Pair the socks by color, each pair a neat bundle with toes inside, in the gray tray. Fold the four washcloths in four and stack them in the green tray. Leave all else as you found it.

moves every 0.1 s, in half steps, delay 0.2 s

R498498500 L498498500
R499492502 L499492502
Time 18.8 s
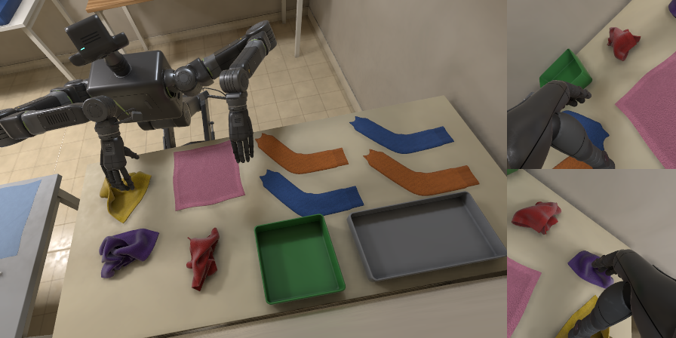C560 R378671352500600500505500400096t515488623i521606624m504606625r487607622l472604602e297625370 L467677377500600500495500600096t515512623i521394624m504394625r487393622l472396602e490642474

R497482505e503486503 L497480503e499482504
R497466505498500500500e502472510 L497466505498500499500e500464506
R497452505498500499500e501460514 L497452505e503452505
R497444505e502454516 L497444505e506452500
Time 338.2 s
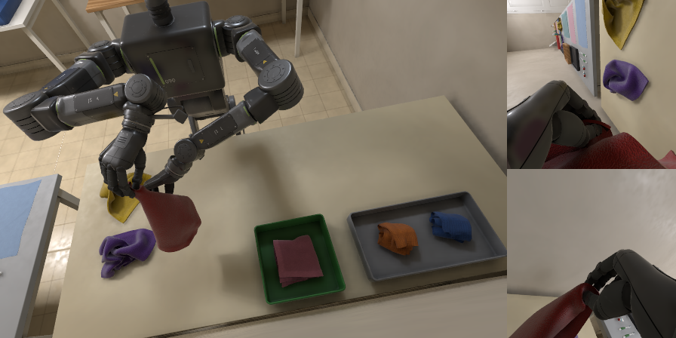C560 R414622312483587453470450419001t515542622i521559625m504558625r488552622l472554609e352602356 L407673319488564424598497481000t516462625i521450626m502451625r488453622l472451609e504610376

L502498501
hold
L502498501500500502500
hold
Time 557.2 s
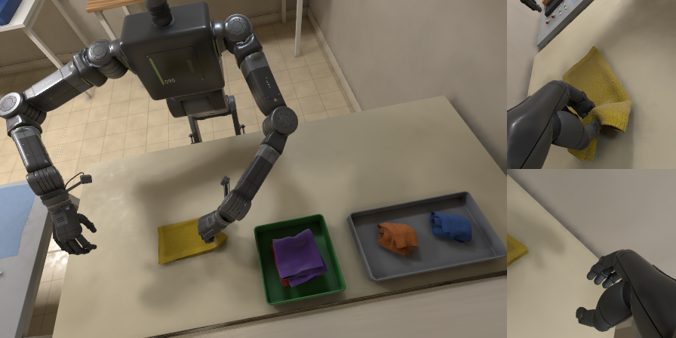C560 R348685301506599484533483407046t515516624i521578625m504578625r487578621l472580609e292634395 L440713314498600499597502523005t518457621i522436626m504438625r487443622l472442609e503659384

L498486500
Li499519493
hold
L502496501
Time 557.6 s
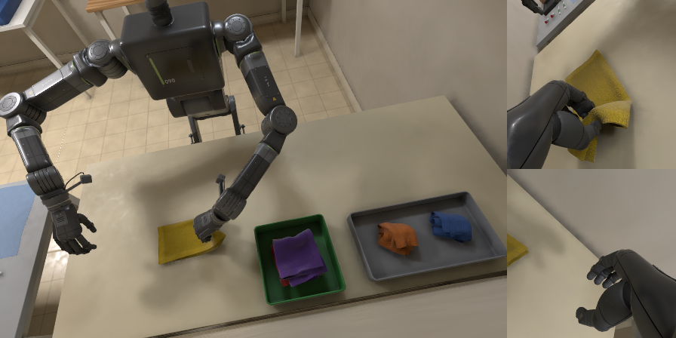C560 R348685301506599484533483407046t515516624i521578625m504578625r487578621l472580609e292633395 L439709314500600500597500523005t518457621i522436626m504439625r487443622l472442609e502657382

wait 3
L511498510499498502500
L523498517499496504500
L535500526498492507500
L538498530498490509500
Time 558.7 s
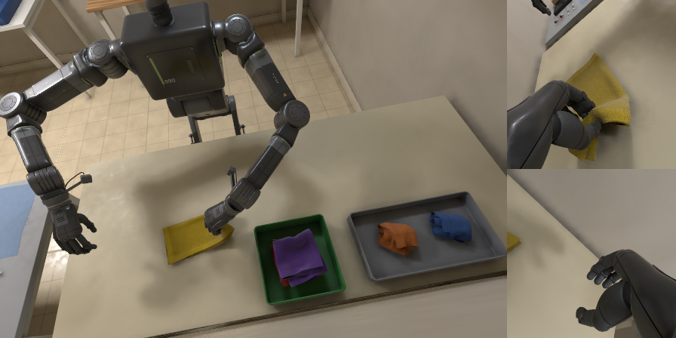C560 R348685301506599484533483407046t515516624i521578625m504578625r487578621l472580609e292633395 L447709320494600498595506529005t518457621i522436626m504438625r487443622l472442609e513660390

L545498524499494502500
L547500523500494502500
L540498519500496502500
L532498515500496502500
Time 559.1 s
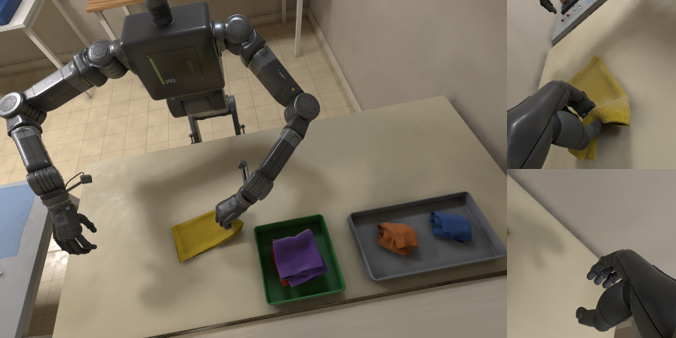C560 R348685301506599484533483407046t515516624i521578625m504578625r487578621l472580609e292634395 L456709324492600496594509534005t518457621i522436626m504438625r487443622l472442609e522660397

L518498508
Lm500510496
L500498502
Lr500501500
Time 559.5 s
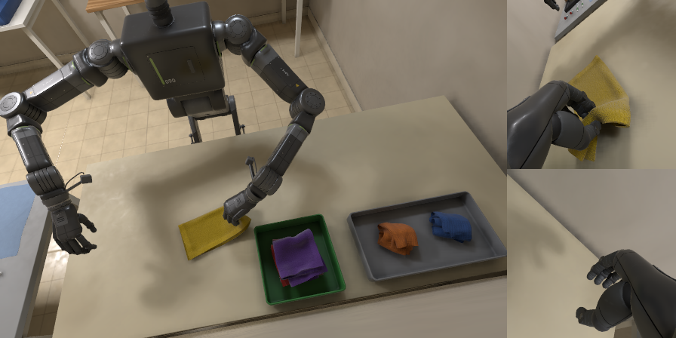C560 R348685301506599484533483407046t515516624i521578625m504578625r487578621l472580609e292634395 L461709327491599496593510536005t518457621i522436626m504438625r487443622l472442609e527660401

Li498520493
Lt501478489
hold
L496492501500500498500r500501499
L489484497502498493500
L479474491505498486500
L472466488506498482500r500501500
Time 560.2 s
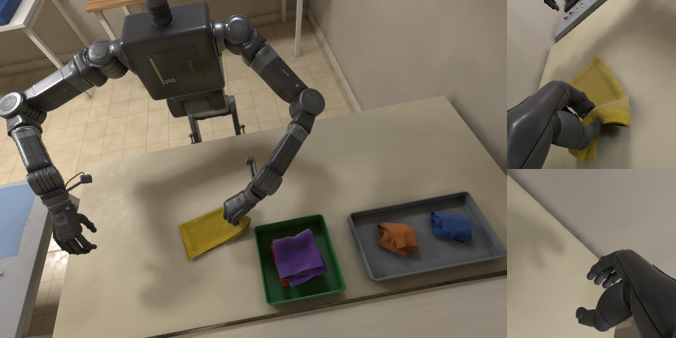C560 R348685301506599484533483407046t515516624i521578625m504578625r487578621l472580609e292634395 L461709327491600497593509536005t517457621i521437626m504439625r487444622l472442609e527660401

L466462486507498480500l500501500
L464464486507496480500
L461474485507496480500
L461484485507498480500
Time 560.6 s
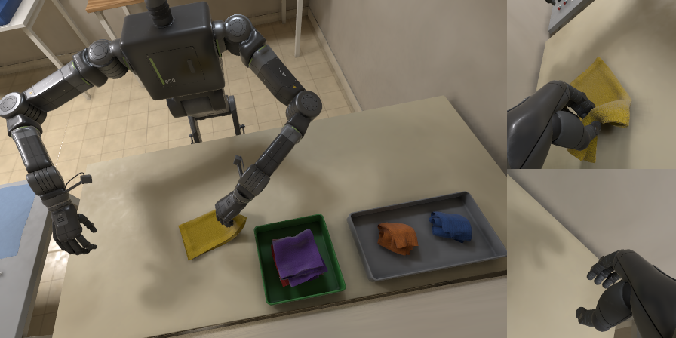C560 R348685301506599484533483407046t515516624i521578625m504578625r487578621l472580609e292634395 L456703324502600501593498538005t517457622i521437626m504439625r487444622l472443609e522655394

L459492483509498479500
L459496483507498480500
L456498482507498480500i499520493
L456502482508500482500
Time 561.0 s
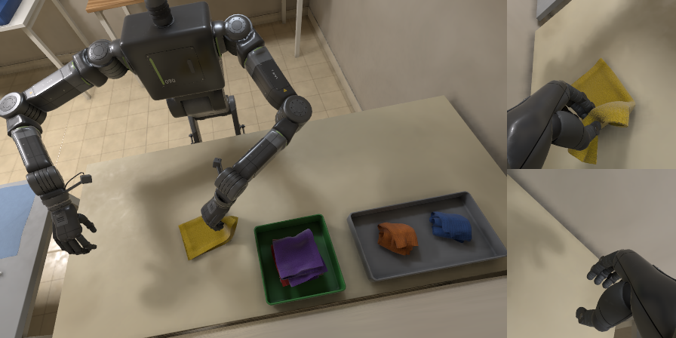C560 R348685301506599484533483407046t515516624i521578625m504578625r487578621l472580609e292634395 L449700321514599506591484539005t517458622i521437626m504439625r487444622l472443609e512650384

L454502481508500482500t502476488m501510496r500501500
L456506482508500482500
L456512482506498482500
L459524483506498484500r500501500l500501500
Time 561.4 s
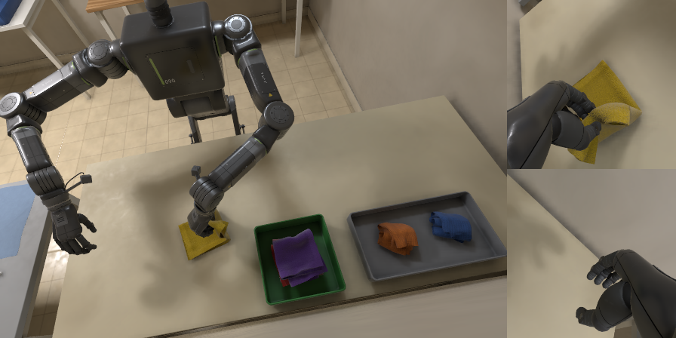C560 R348685301506599484533483407046t515516624i521578625m504578625r487578621l472580609e292634395 L440700317529595513587468538005t517458622i522438626m504440625r487445622l472443609e498647376

L459532485506500484500e405486484
L464538486506500484500e398484488
L468536487504500484500t501474487e396484495
L472536488
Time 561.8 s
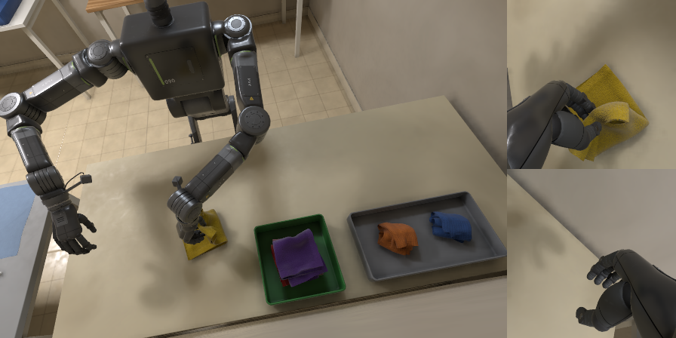C560 R348685301506599484533483407046t515516624i521578625m504578625r487578621l472580609e292634395 L431705313540590518582456536005t518459622i522438626m504441625r487445622l472444609e480644372

L477532489500500494500
L484530494501500496500
L489520499
hold
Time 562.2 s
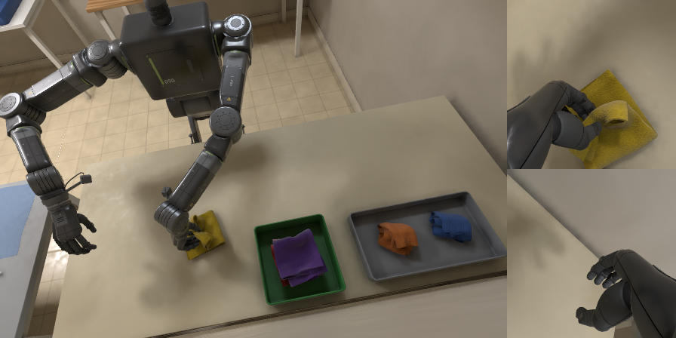C560 R348685301506599484533483407046t515516624i521578625m504578625r487578621l472580609e292633395 L426711311546586521579449535005t518459622i522438626m504441625r487446622l472444609e460643372

Li498520492
L505498503500498500500
hold
hold
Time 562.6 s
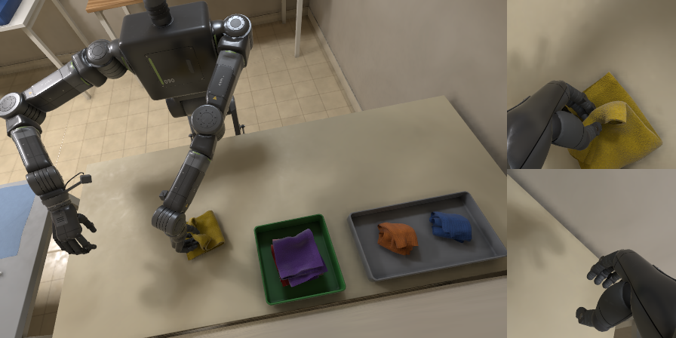C560 R348685301506599484533483407046t515516624i521578625m504578625r487578621l472580609e292633395 L424715310548585521578448535005t517459622i521438626m504441625r487446622l472444609e450642374

hold
Lt502475488i501519493
L501496504t501484493i501513495m500504498r500496500l500496500e508502500
Lt499503500i501500499m500495500r500492500l500493500e510502498
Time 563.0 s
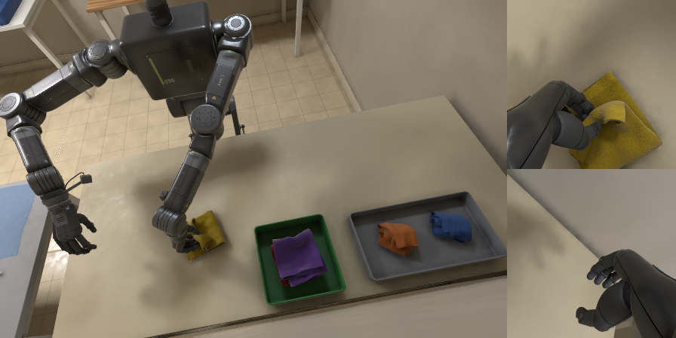C560 R348685301506599484533483407046t515516624i521578625m504578625r487578621l472580609e292633395 L424715310548585522577447535005t517459622i519438626m504441625r487446622l472444609e448642375

L503496503500502502500t498517501i500492499m500489500r501488500l500486500e508500500
L503494503499502502500t498519502i500491500m500490500r501491499l499488500e505500497
L501494504t498517501i500492500m500493500r500491500l501491500e508500500
L499496504t499507500i500497500m500498500l500495500e504500499
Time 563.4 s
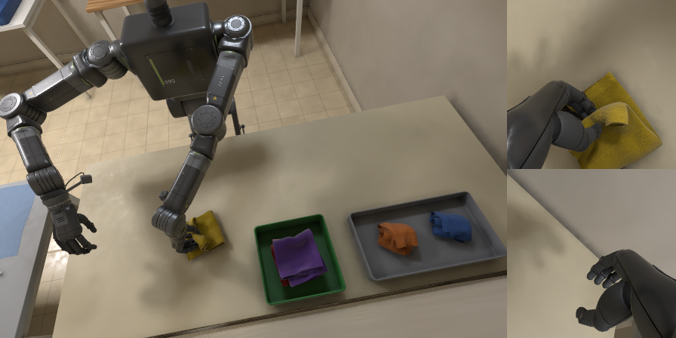C560 R348685301506599484533483407046t515516624i521578625m504578625r487578621l472580609e292634395 L424715310548585521578448535015t516465623i521435625m504435625r487438622l472436610e450642374

L499496502t500501500e497500503
L499494502499500502500t500498500i500501500e498500499
L499494502499502504500e500498500
L499494502497502505500e513500495
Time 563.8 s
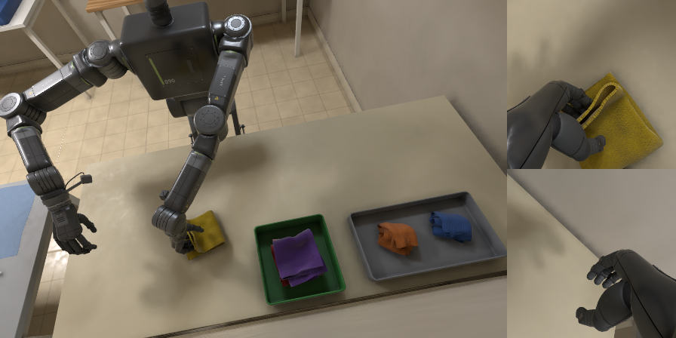C560 R348685301506599485533484407046t515516624i521578625m504578625r487578621l472580609e292634395 L423715310547586521578448535036t515479624i521428625m504429625r487429622l472427610e451642374

L496494501497500505500e521504495
L491494498496500509500e522506497
L486494495495500514500e518506500
L480492495494500516500e516504500
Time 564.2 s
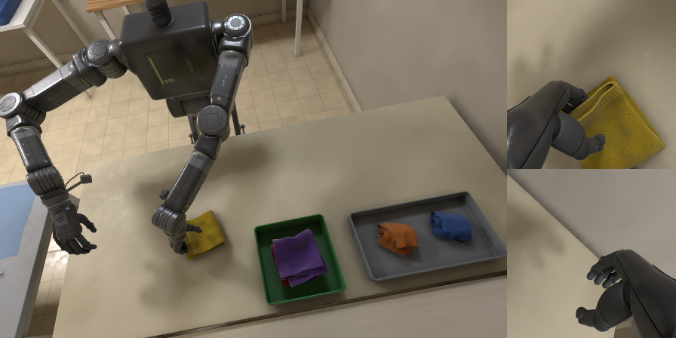C560 R348685301506599484533483407046t515516624i521578625m504578625r487578621l472580609e292633395 L422714309545587519580451535034t515478624i521429625m504429625r487429622l472426610e454642373

L478492493492500516500
L478492493492500516500
L478490493492500518500
L475488492492500518500
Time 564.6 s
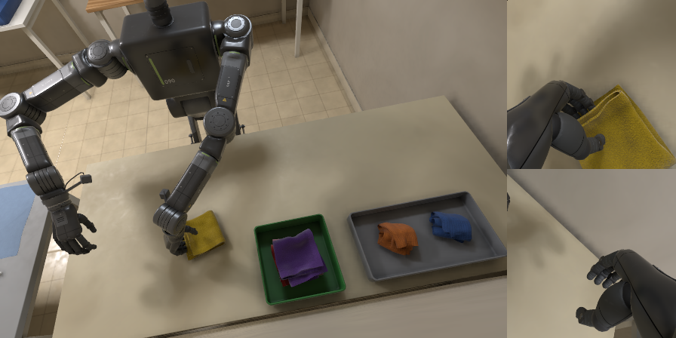C560 R348685301506599484533483407046t515516624i521578625m504578625r487578621l472580609e292634395 L418713307536592515584461537034t515478624i521429625m504429625r487429622l472426610e458644373

L475488490492500518500
L476486494492500518500
L484482496492500518500t500504500i500496500m500497500r500496500l500496500e531504499
L498472500491500521500t500505500i500495500m500495500r500494500l500495500e561500495
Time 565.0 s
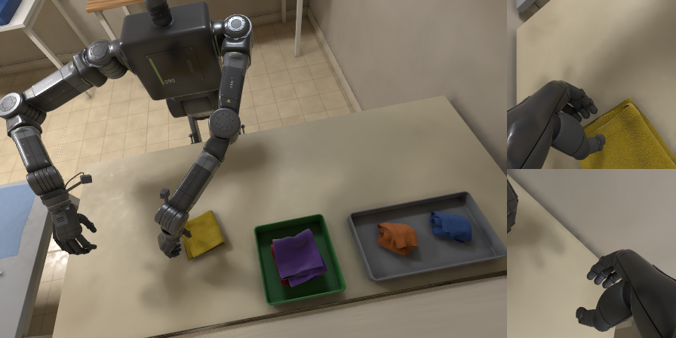C560 R348685301506599484533483407046t515516624i521578625m504578625r487578621l472580609e292634395 L412712305525596510588473538034t515478624i521429625m504429625r487429622l472426610e461645373

L509464504491500523500e577494495
L517454510491500523500
L519450512491500521500
L517448510492500518500
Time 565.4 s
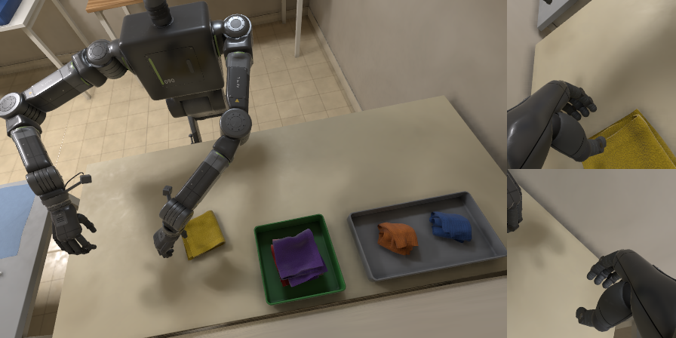C560 R348685301506599484533483407046t515516624i521578625m504578625r487578621l472580609e292633395 L410707304511599504591488540043t515482624i521425625m504424625r487424622l472422610e472645372

L515458509495500514500
L507476504498500509500
hold
L500498502
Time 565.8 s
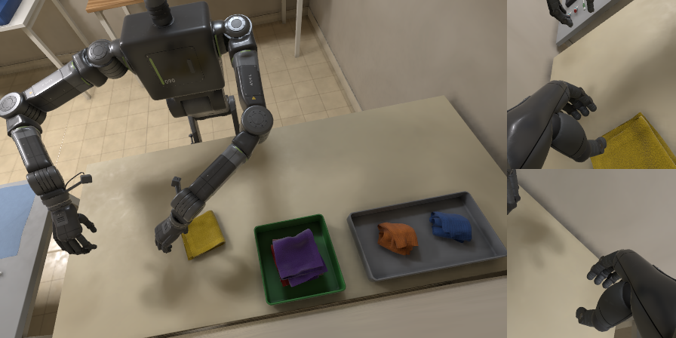C560 R348685301506599484533483407046t515516624i521578625m504578625r487578621l472580609e292633395 L412699305499600499592501540044t515482624i521424625m504424625r487423622l472422610e486645373

hold
hold
L515498509498500500500t500502500i500498500m500498500r500499500l500498500
L529500516499498502500
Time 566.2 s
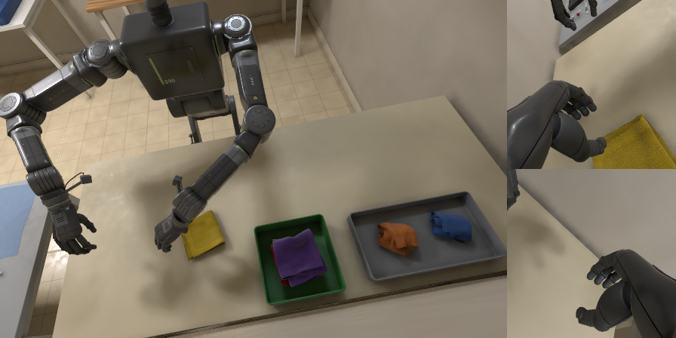C560 R348685301506599484533483407046t515516624i521578625m504578625r487578621l472580609e292634395 L413697305497600499592503540044t515482624i521424625m504424625r487423622l472422610e486645373

L544502520497498505500m500499500
L551502522497498505500
L557502523497498505500e561508522
L558504525498498507500e562506524
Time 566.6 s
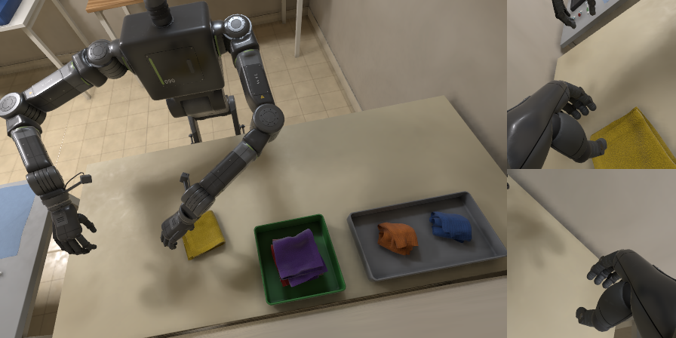C560 R348685301506599484533483407046t515516624i521578625m504578625r487578621l472580609e292634395 L419697308495600497591506541047t515484624i521422625m504422625r487422622l472420610e493646375

L553506524498498507500
L549506523498496507500
L544510520498498507500
L539516517498498507500
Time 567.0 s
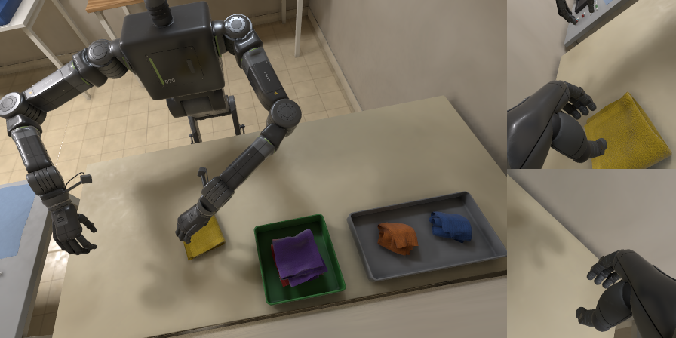C560 R348685301506599484533483407046t515516624i521578625m504578625r487578621l472580609e292633395 L429699312491599495590510542047t515484624i521422625m504422625r487422622l472420610e506648380

L534524514497500505500
L530532513499500504500
L523534511499500504500
L516534508499500504500
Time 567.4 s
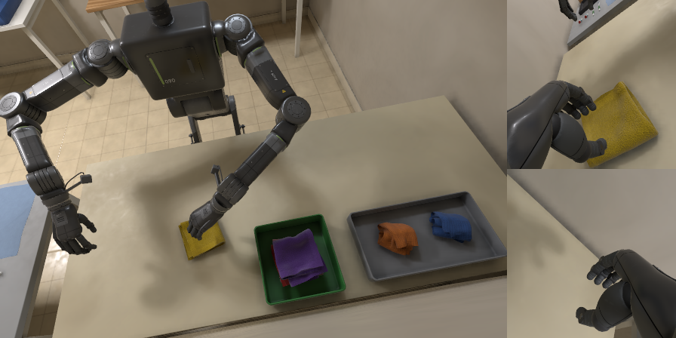C560 R348685301506599484533483407046t515516624i521578625m504578625r487578621l472580609e292633395 L436703315487599493589515543047t515484624i521422625m504422625r487422622l472420610e513652386

L507528504
L503528503499500502500
L500526502
L500524502
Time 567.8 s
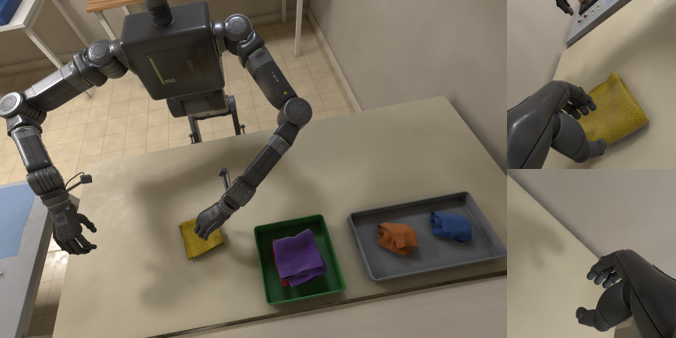C560 R348685301506599484533483407046t515516624i521578625m504578625r487578621l472580609e292634395 L439709316485599492589517543047t515484624i521422625m504422625r487422622l472420610e515656389

L500518502
L501514504
L502508501
hold
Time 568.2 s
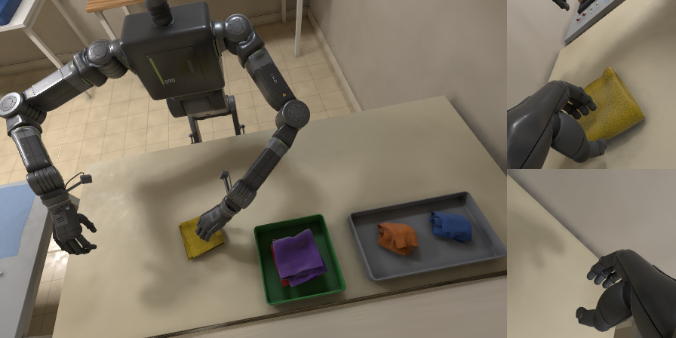C560 R348685301506599484533483407046t515516624i521578625m504578625r487578621l472580609e292633395 L439714316484598492589518543047t515484624i521422625m504422625r487422622l472420610e514659390

L502498501
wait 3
L500500502
L500504502
L500506502
L500504502
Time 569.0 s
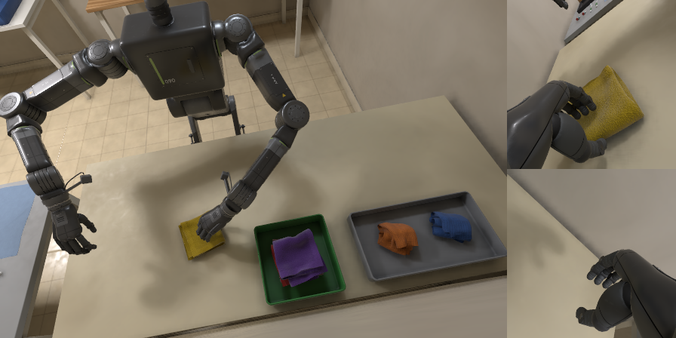C560 R348685301506599484533483407046t515516624i521578625m504578625r487578621l472580609e292633395 L439715316484598492589518543047t515484624i521422625m504422625r487422622l472420610e513660390

L500502502
L500504502
L500504500
L500504500
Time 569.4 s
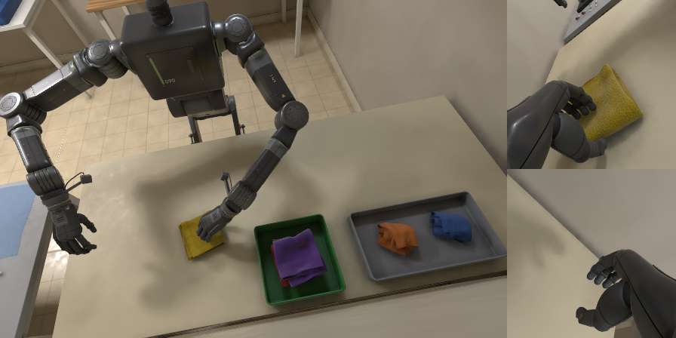C560 R348685301506599484533483407046t515516624i521578625m504578625r487578621l472580609e292634395 L439716316484598492589518543047t515484624i521422625m504422625r487422622l472420610e513660390

L500504502
L499504502t500499500i500501500r500504500l500504500
L496504501t501491500i499504500m500502500r500505500l500506500
L496504499t500498500i500502500r500502500l500500499
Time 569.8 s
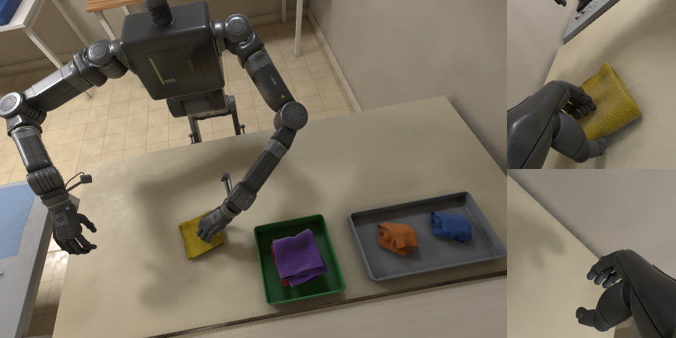C560 R348685301506599484533483407046t515516624i521578625m504578625r487578621l472580609e292633395 L439718316484598492589518543047t515484624i521422625m504422625r487422622l472420610e512661390

L496502499r500503500l500502500
L498502500t501489498i500507499m500503500r500504500l500504500
L498502500t502475494i499513498m500506499
L498502500t503469490i499517496m500508498r500503500l500503500
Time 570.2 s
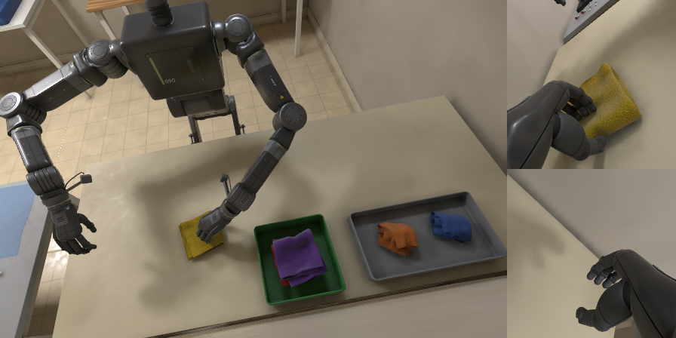C560 R348685301506599484533483407046t515516624i521578625m504578625r487578621l472580609e292634395 L438718315484598492589518543040t515480624i521425625m504425625r487426622l472423609e511661390

L498502500t502476491i500516496m500508498r500504500l500504500
L498504500i500514496m500508499r500506500l500505500
L498504500t501486495i500514496m500507499l500505500
L498504500t501485494i499514496m500507499r500505500l500504500
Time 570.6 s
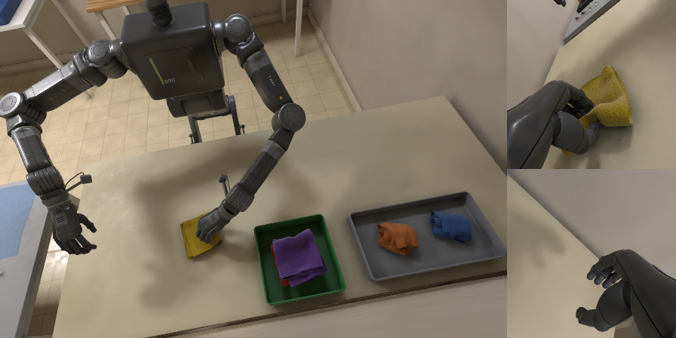C560 R348685301506599484533483407046t515516624i521578625m504578625r487578621l472580609e292634395 L436718315484598492589518543012t517459619i521434624m504431623r487431622l472429609e510662389

L498504500t501484494i499515496m500507499l500503500
L498504499t501484493m500508498r500504499l500503500
L498504499t501483493i500516495r500504499
Lt502482492i500517495m501508498l500502500
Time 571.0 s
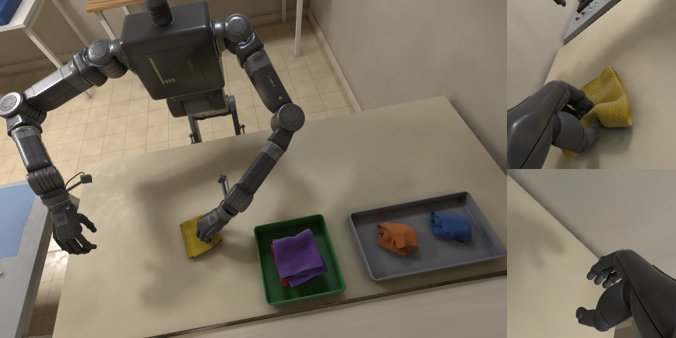C560 R348685301506599484533483407046t515516624i521578625m504578625r487578621l472580609e292634395 L436718315484598492589518542009t517458620i520435624m504434624r487435622l472434609e509662389

L498504500r500503500
L498502500t501481492r500503500l500502500
L498504500i499518494m500508497r500503500
L498504500t501480491r500503500l501502500
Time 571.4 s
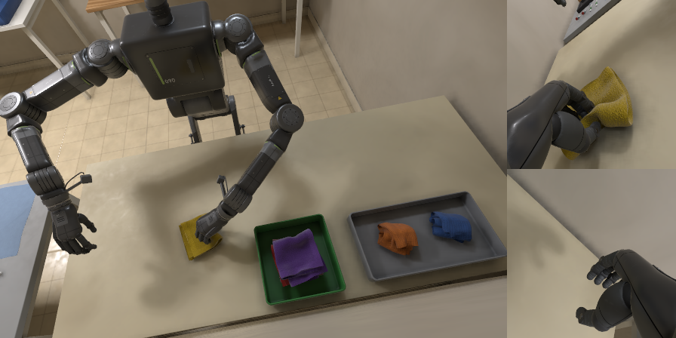C560 R348685301506599484533483407046t515516624i521578625m504578625r487578621l472580609e292634395 L435718314484598492589518543008t517459620i521436625m504436624r487438622l472437609e509662388

hold
Lm501508497
Lr501502499l500501500
Lt502479491
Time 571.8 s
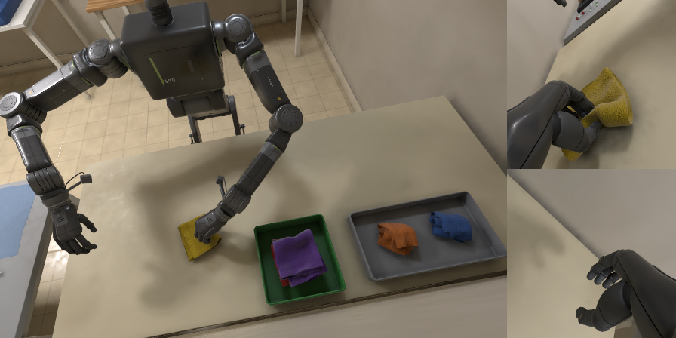C560 R348685301506599484533483407046t515516624i521578625m504578625r487578621l472580609e292634395 L434718314484598492589518543008t517459621i520436625m504437625r487440622l473440609e508661388

hold
Li500519493m500508497
Lm500509497r500503500l500501500
hold
L501502504t501479490r500503499
L500494502
L498486500499500502500
L496474499499500504500
L493464498498500507500
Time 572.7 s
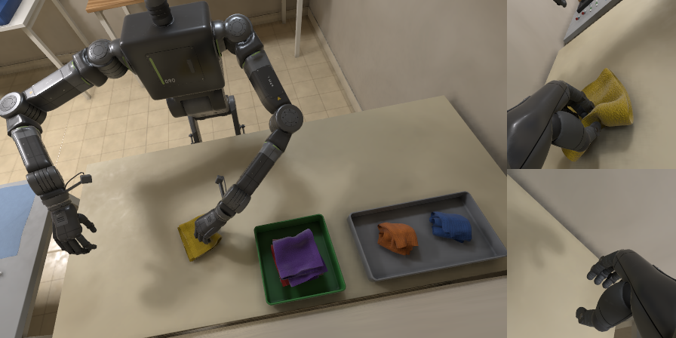C560 R348685301506599484533483407046t515516624i521578625m504578625r487578621l472580609e292634395 L434717314484598492589518542007t517458621i521436625m504437625r487441622l473441609e508661388

L491458496498500507500
L491456498496500507500i499520493
L491456498496500507500
L493462498498500507500i500520493
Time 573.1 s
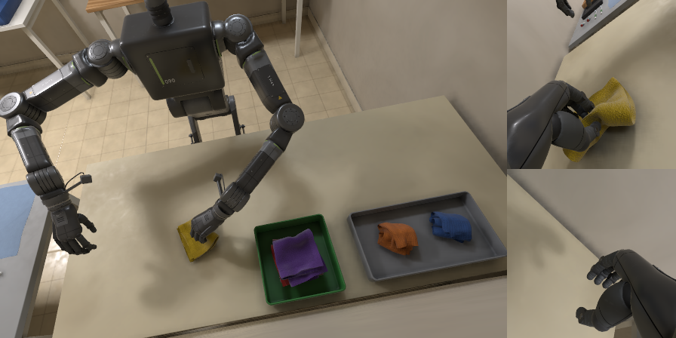C560 R348685301506599484533483407046t515516624i521578625m504578625r487578621l472580609e292634395 L432711313480598491588522542007t517458621i521436625m504437625r487441622l473441609e509660387

L493468498500500506500t502478490m501509496
L496476499499500504500r500503500
L498484500m501510496
Ll500501500
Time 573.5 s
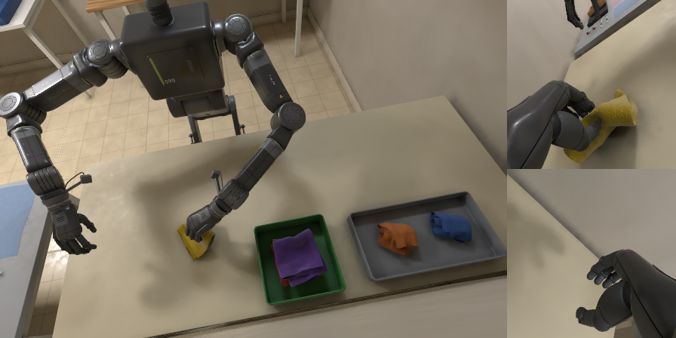C560 R348685301506599484533483407046t515516624i521578625m504578625r487578621l472580609e292633395 L430704312476596489587526542007t518458621i521436626m504437625r487441622l473441609e510659387

hold
Li498521493
hold
R501498504 L502490501499500502500t501478489
R500498508498500500500 L506476500497496503500i500521492m500510496r500502499l500501500
R499496513 L510458498497492505500t502477489
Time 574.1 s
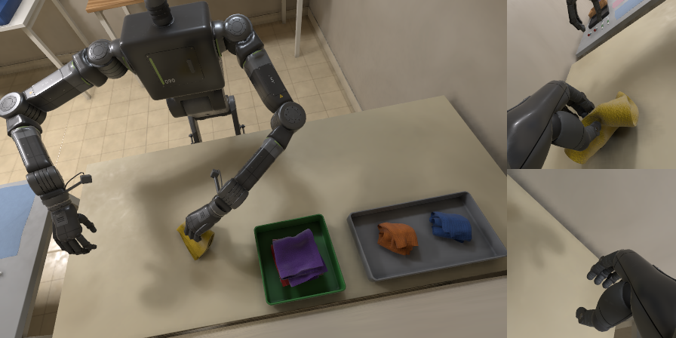C560 R348685301506599484533483407046t515516624i521578625m504578625r487578621l472580609e292633395 L430703312476596489587527542007t517458622i520436626m504437625r487442623l473442609e510658387

R500494516498500499500 L512446497497490505500e523474501
R498494517 L514438497496490507500i500522492r501502499
R497496519498502499500 L514434497496488507500m501511496
R497496521 L515432494496486507500
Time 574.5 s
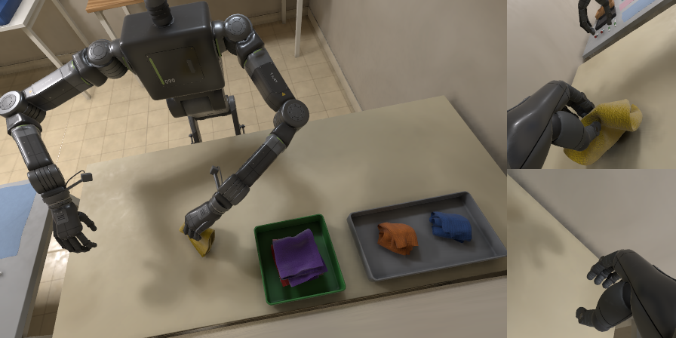C560 R348685303506598483533482407046t515516624i521578625m504578625r487578621l472580609e291633396 L431696311474595486584530545007t517458622i521436626m504437626r487442622l473443609e513656387

R497496521496502499500 L517434494496488507500r500503499
R499496521 L521440493496488507500
R497496521 L521448495495486505500l500501500
R497494521498502500500 L525454494495482505500
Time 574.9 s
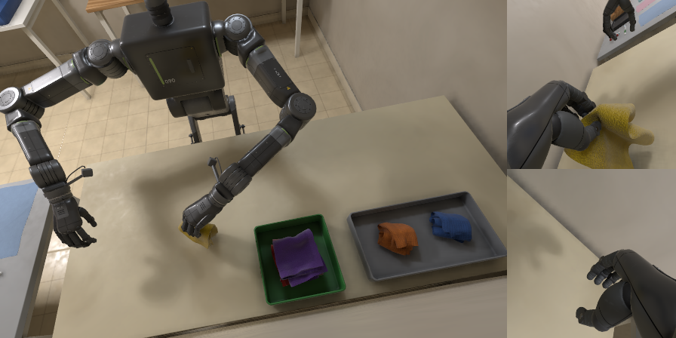C560 R347685306507598482532480407046t515516624i521578625m504578625r487578621l472580609e289632400 L434683309471594481579535551007t518458622i523436626m505437626r487442622l473443609e518651388

R497496521496502499500 L531458492497478503500
R498496523 L541462492497476503500e528476514
R498496523498500499500 L548462492497476503500
R496494526498502500500 L556462492497478503500t502476489
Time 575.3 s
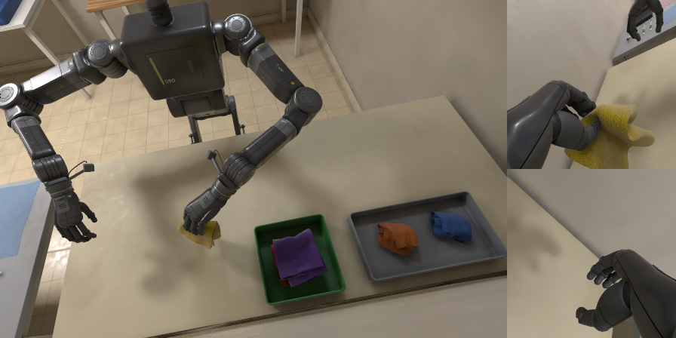C560 R346684310507598479530478407046t515516624i521578625m504578625r487578621l472580609e287631404 L439673307470592475571539559007t517458622i523436626m505437626r487443622l473444609e522647390

R496496526498502499500 L560466491497478503500
R496496526496502499500 L565466488497478503500m500512495
R496496526 L567468487497478503500i497522492
R496494526 L569470489497478503500t503476488r501504499
